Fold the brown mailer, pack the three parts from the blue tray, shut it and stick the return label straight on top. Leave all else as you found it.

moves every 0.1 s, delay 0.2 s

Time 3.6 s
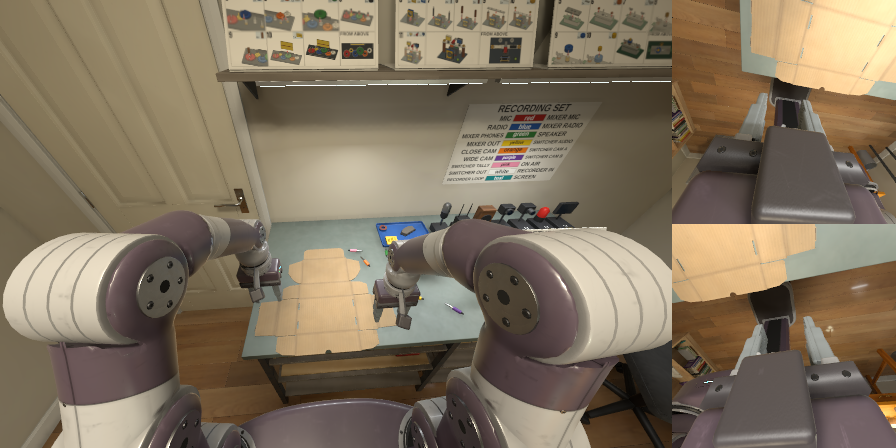C540 R535645327498600500600502509047e543540277 L454641336502600501600498509047e452544280 E495540

R501546513501500503500 L497549494501500497500
R501545513501500503500 L497549493501501497500
R501545513501500502500 L497549494501501498500
R501545512501500502500 L498549494501500498500
R501544509501501503500 L499547495500500497500
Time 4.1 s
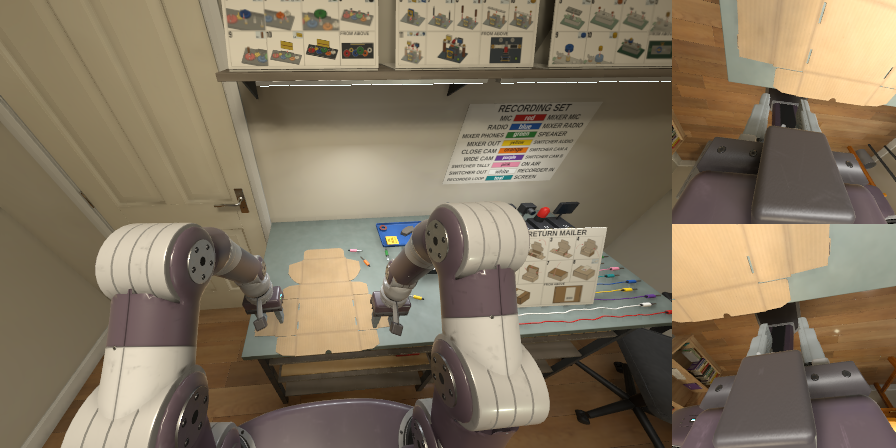C540 R535670334493600499599507508040e542551302 L453668334507600501599493508040e450553294 E495540

R501542506 L499544496
R501536502501500501500 L499537497501500499500
R500528500 L500530498
R500520499 L500521499
R500513499 L500514499
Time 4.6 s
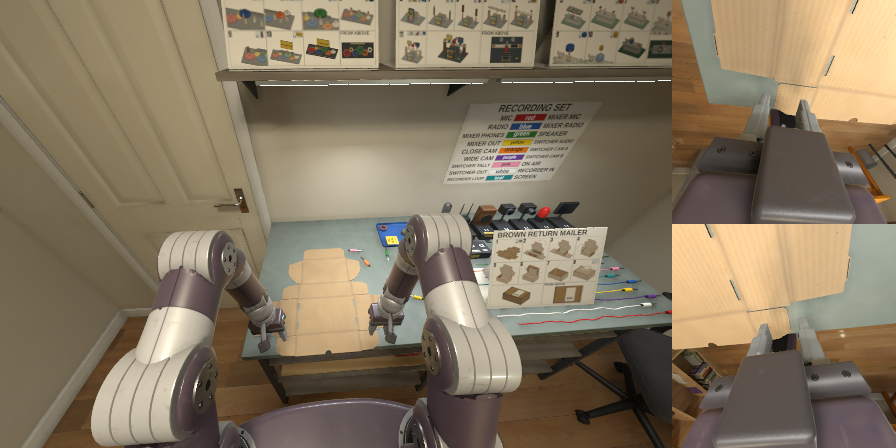C541 R535693338489599498599511508040e543569319 L452692331511599500599489508040e448570308 E495540

R500506499 L500506499
hold
R500502500
hold
R499502499 L501502499
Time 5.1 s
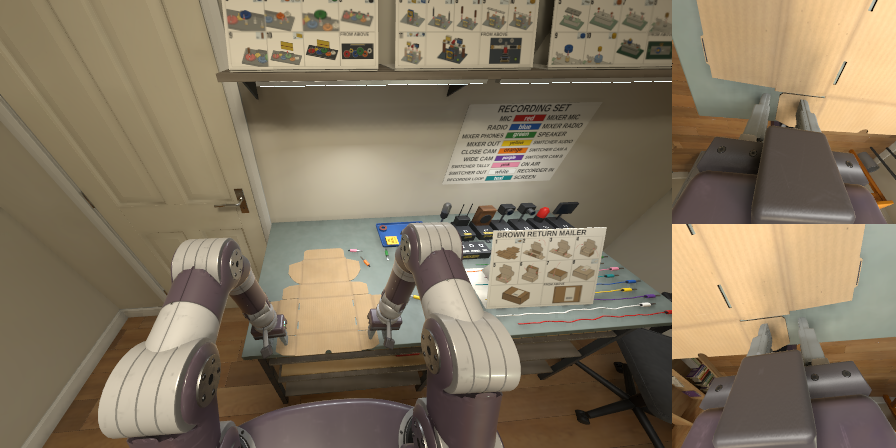C540 R535699339489599500599511508040e542575321 L452699332511599501599489508039e447575311 E495540

R494502498 L505502498
R489502496 L509502497
R488502496 L511502496
R490502498 L509502498
R492501500 L508501499
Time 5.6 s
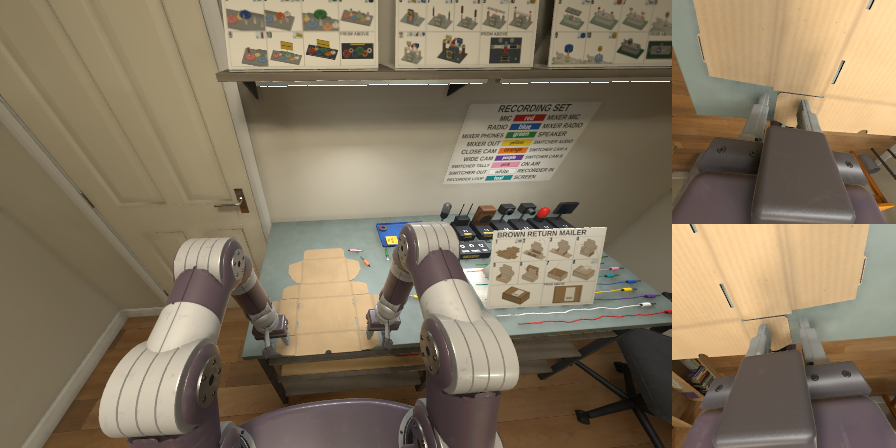C540 R534699338490600500599510508042e541574321 L453699332509600502599490508041e449575311 E495540

R493500500 L507500500
R494497501 L505496501
R496492501 L503492501500500497500
R496486500500500506500 L505486500500500494500
R495482499500500509500 L507483499501500492500
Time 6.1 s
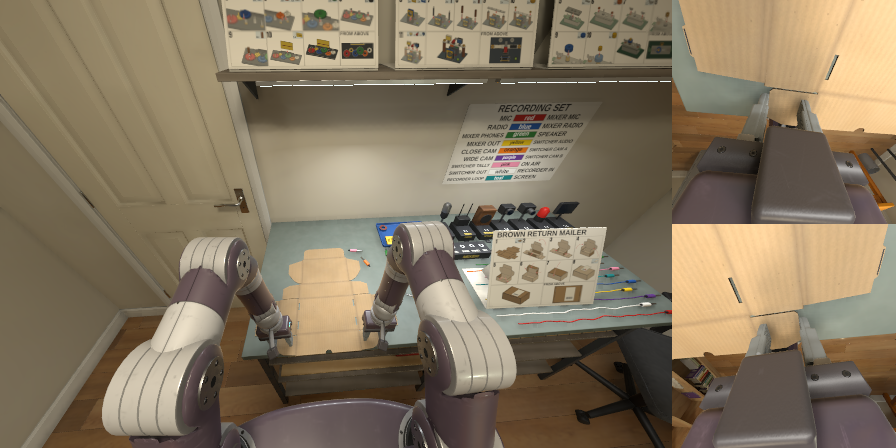C540 R531699337490600499599510508043e538574321 L456698331509600501599491508043e451575311 E495540

R493480499499500509507 L510480499501500491507
R490480498499500509500 L514479500500500491500
R486480499499500511500 L518480501500500489500
R483481499499500513500 L521481502501501487500
R479484498499500514500e505497494 L524485502501501485500
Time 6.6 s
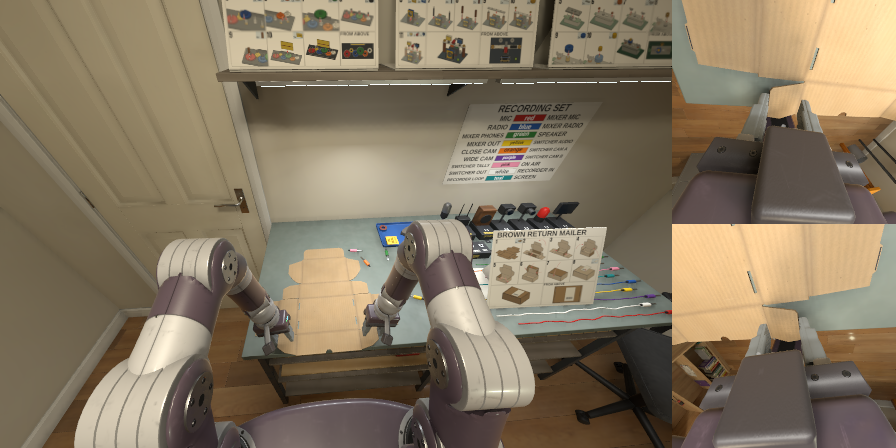C540 R529690338480598499598520508042e542568315 L459690332519598502598481508043e449569304 E495540

R476488498499500515500e503499499 L526489502501500484500
R474493498498500513500e499504500 L527494502500500486500e498505498
R473499498498500511510e499505501 L527500502500500489500e504507503
R473506498499500508500 L526506502500500493500
R475515498500500505491 L524512501499500495500
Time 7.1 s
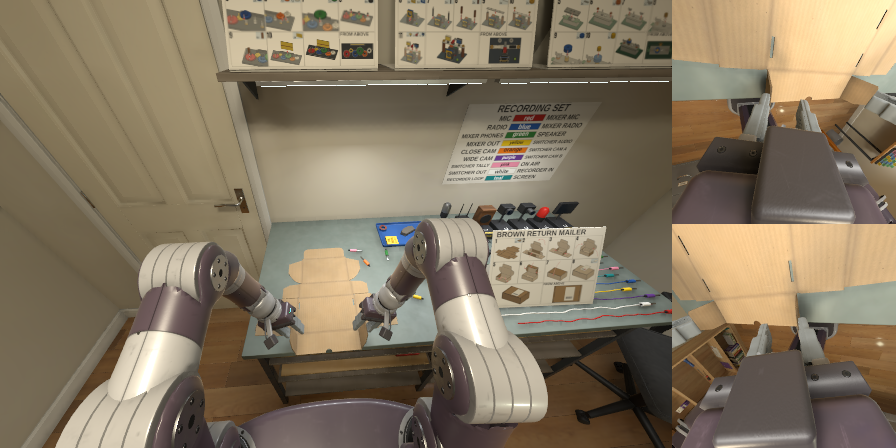C540 R518680337458591496591542507041e543564312 L471680333541591504591458507039e449567300 E495540

R480524499 L520517502
R485523500 L515520502
R491521498 L509521500
R496519497 L504519498
R499513498 L501513498
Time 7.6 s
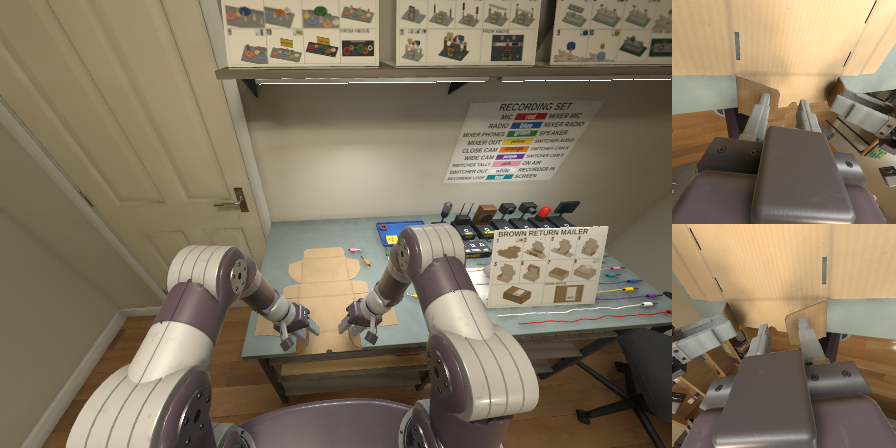C541 R508688335454589496588547507040e538571314 L481687333546589503588454507040e453573303 E495540

R500507499 L500508499
R500501500 L499501499501500500500
R501496500500500499500 L499496499500500501500
R503488500500500492500 L497488499499500508500
R506478500501500485500 L494478499499500515500
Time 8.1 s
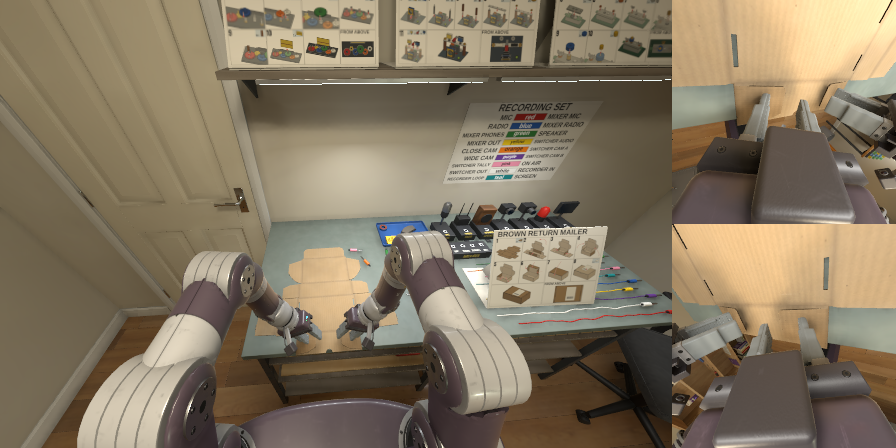C540 R507694335453588496588547507040e537577317 L482693333547588504588453507040e453578305 E495540

R514466500502500482500 L486466498499500518500
R521461502502500483500 L478461499499501518500
R526473509501500488500 L472473505499501513500
R529490517500500494500 L469490513499500506500
R534500525500500497500 L463500519499500503500
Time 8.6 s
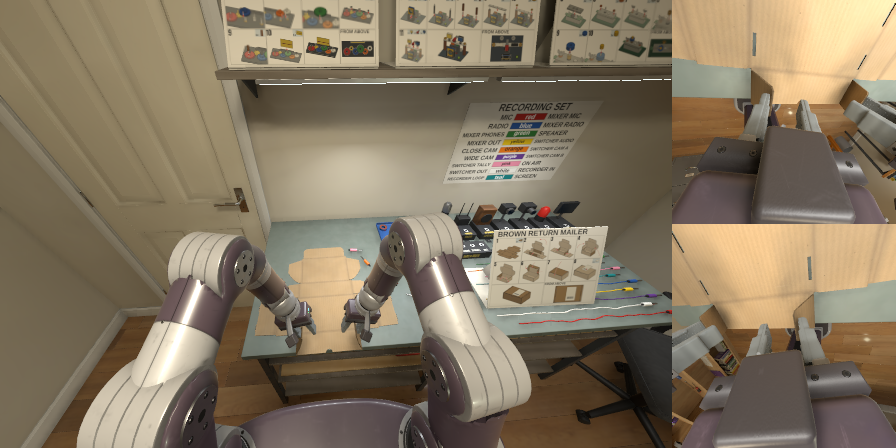C540 R513680336475597499596525508041e534561310 L476680333525597503597475508040e458562301 E495540

R539503528500500497500 L457503522
R542505527 L454506521500500502500
R542507526500500498500 L454507519500500503500
R542510526501500497500 L455509519500500503500
R541513525501500497500 L455513519500500503500
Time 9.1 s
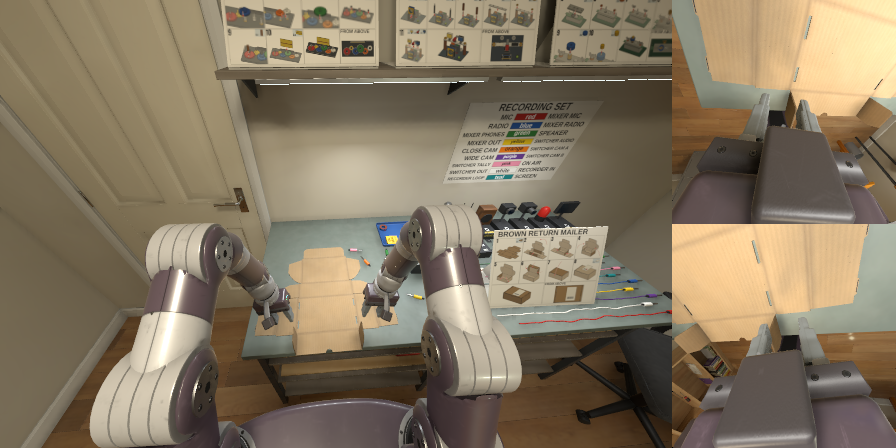C541 R532679348481598498598519508041e544561315 L456679342519598501598481508040e447563305 E495540

R535520522500500497500 L461521516500500503500
R528527517 L470528512
R517530509501500497500 L482530507501500503500
R508528503 L492528502501500503500
R503521500501500497500 L497521499500500503500
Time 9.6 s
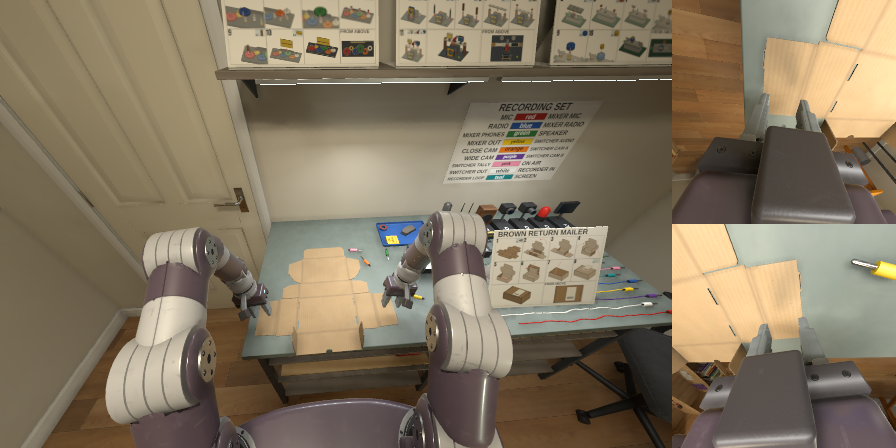C541 R551689361485599498598516508041e554573325 L435688351515599501599485508040e436574313 E495540

R502514499 L499514498
R501507499 L500507499
L500503499501500501500
hold
R500503499500500500500
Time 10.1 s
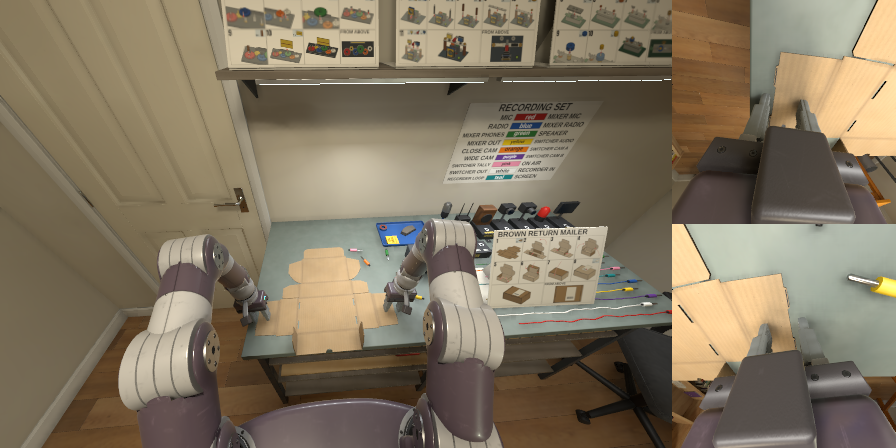C540 R553698362488599499599512508040e555580330 L433698353512599501599488508039e435581318 E495540

hold
hold
R497503500 L501502499499499499500
R494503501 L503502499
R492503501 L505502499500499499500
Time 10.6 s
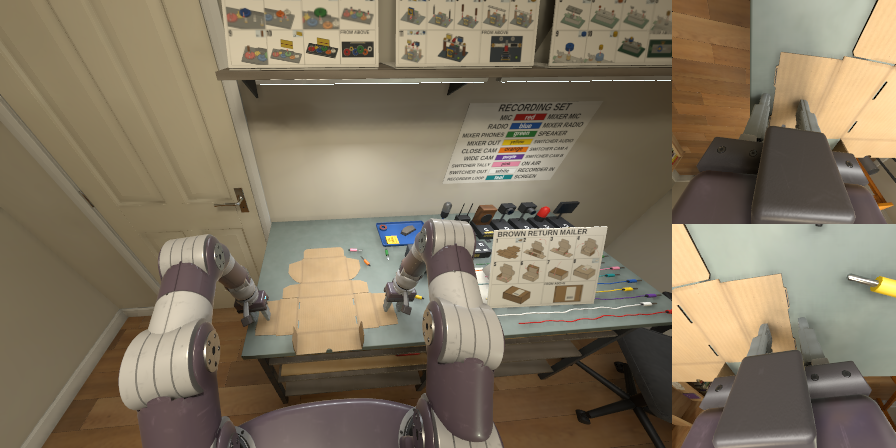C540 R553698363489599500599511508040e555580330 L432698353511599502599489508039e435581318 E495540

R491503501 L507502500
R492502501 L507501500
R493500500 L506500500
R495497500 L504496500
R496492499 L504492500
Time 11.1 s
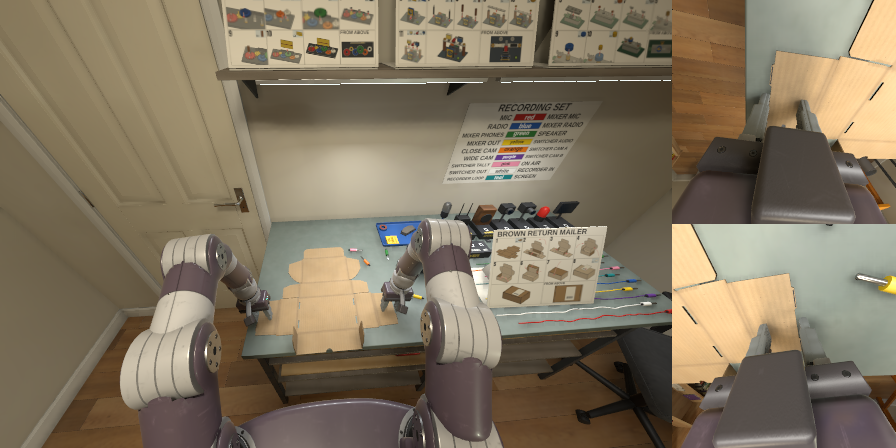C540 R550698363490599499599510508041e553580330 L434698353510599502599490509041e436581318 E495540

R495487499 L504487500
R493484500 L506484501
R490481502 L509481502
R487480502 L512480504
R484481502 L516481505
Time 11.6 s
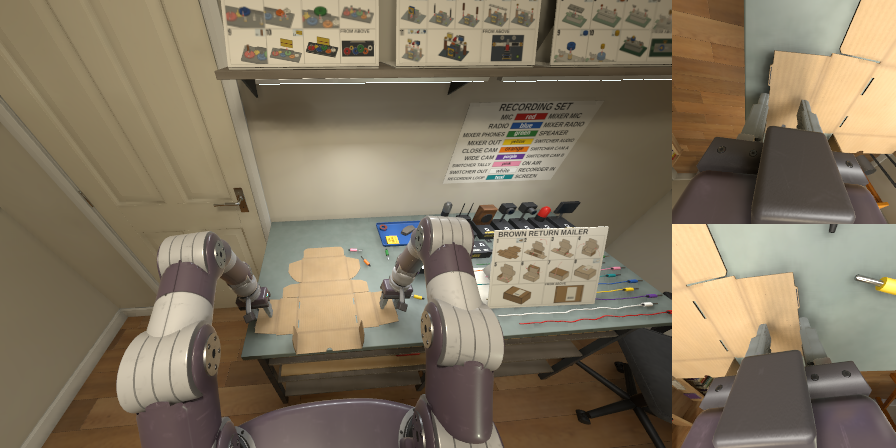C540 R549694363490599500599510508043e552576328 L435693353510599502599490509043e437577316 E495540

R481483501 L519483505
R478485501 L521486504
R476489500 L523489503
R476493499 L523493503
R480495498 L520495502
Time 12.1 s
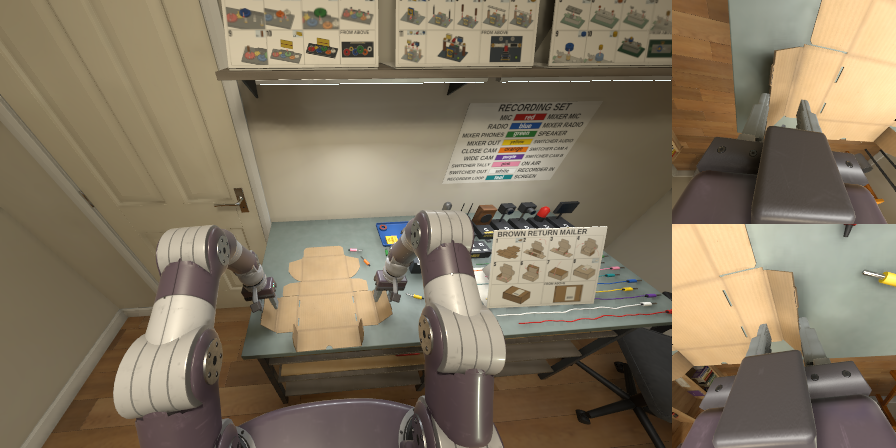C540 R542683365490599499599510508042e547570325 L442683356510599501599490509041e442571314 E495540

R493493499 L507493500
R504490502 L495490501
R503491514 L494490514
R495495529 L500495529500500500500
R489502542 L503502543
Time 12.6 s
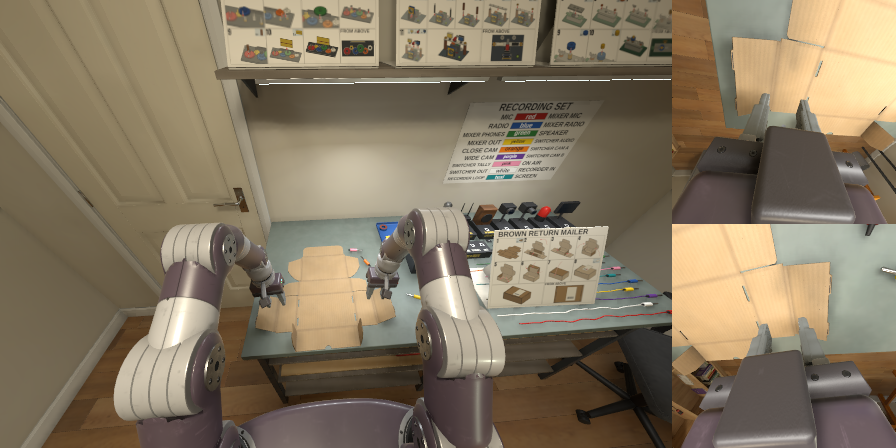C541 R536679364489599499599511508041e544567321 L448679356511599501599489509040e446568311 E495540

R488509546 L504510547
R491523536 L503524536
R494535521 L503535521
R497537508 L502537508
R499531501 L501531501
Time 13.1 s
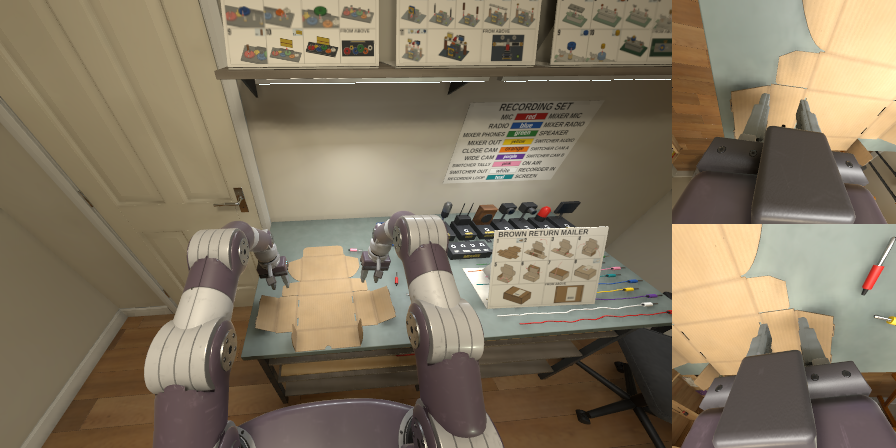C541 R532683383489599498599511508041e541580331 L449683376511599500599489509040e446581322 E495540

R500523499 L500523499
R500516499 L500516499
L500508499
R500503499 L500503499
hold
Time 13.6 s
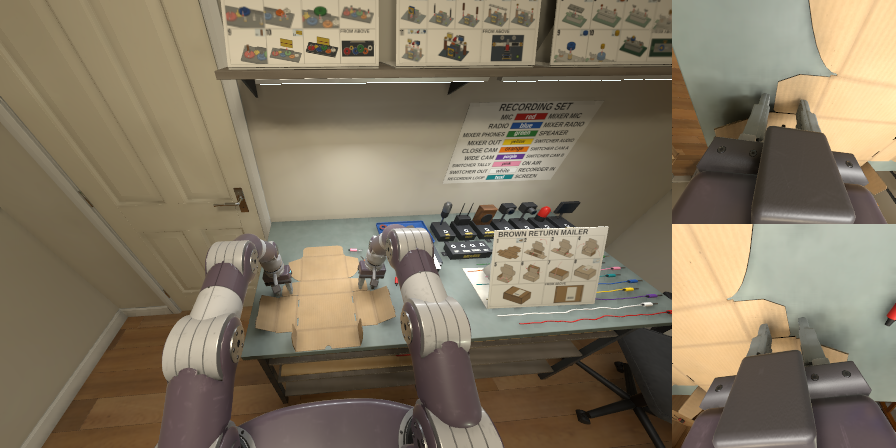C541 R531698386489599499599511508040e541592336 L449697379511599501599489509040e446593327 E495540

hold
R495503500 L502503501
R491503501 L504502503
R489503502 L506502503500499499500
R490502501 L506502502
